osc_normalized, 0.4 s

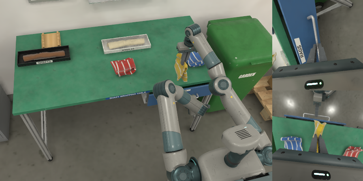R 727 -7 1035, 1 0 -100, 0 100 0, 7. L 626 -32 749, 74 0 -67, -67 0 -74, 10. Base. Camera -269 605 2195, 58 -18 -80, -24 -97 5

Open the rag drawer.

[0.000, 0.000, 0.000, 0.000, 0.000, 0.000, 0.89, -0.211, -0.001, 0.002, 0.013, 0.065, 0.001, 1.00, -0.002, 0.000, 0.000]
